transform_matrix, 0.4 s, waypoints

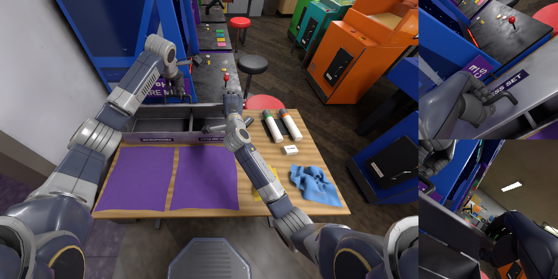R 659 -72 201, 76 1 -65, 65 0 76, 26, tips 15 28 124, 21 67 125, 4 69 125, -12 70 122, -27 72 109. L 677 125 232, -13 0 -99, -99 -1 13, 5, tips 15 -37 124, 20 -57 125, 4 -57 125, -13 -58 122, -28 -54 109. Base. Head 0 52. Camera 112 1 659, 61 0 -79, 0 -100 0
right matrix: -0.009 0.646 0.763 0.659 1.000 0.003 0.009 -0.072 0.003 0.763 -0.646 0.201; gripper: 0.026; thumb: 0.015 0.028 0.124; index: 0.021 0.067 0.125; middle: 0.004 0.069 0.125; ring: -0.012 0.070 0.122; little: -0.027 0.072 0.109
left matrix: 0.006 -0.991 -0.133 0.677 -1.000 -0.005 -0.002 0.125 0.001 0.133 -0.991 0.232; gripper: 0.005; thumb: 0.015 -0.037 0.124; index: 0.020 -0.057 0.125; middle: 0.004 -0.057 0.125; ring: -0.013 -0.058 0.122; little: -0.028 -0.054 0.109
base: 0.000 0.000 0.000
head: 0.001 0.908

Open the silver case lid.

right matrix: -0.008 0.645 0.765 0.673 1.000 0.003 0.009 -0.072 0.003 0.765 -0.644 0.203; gripper: 0.029; thumb: 0.015 0.025 0.125; index: 0.021 0.069 0.126; middle: 0.004 0.069 0.126
left matrix: 0.011 -0.992 -0.129 0.677 -1.000 -0.011 0.000 0.125 -0.002 0.129 -0.992 0.235; gripper: 0.000; thumb: 0.016 -0.055 0.117; index: 0.020 -0.045 0.121; middle: 0.005 -0.051 0.122; ring: -0.012 -0.051 0.119; little: -0.028 -0.053 0.109
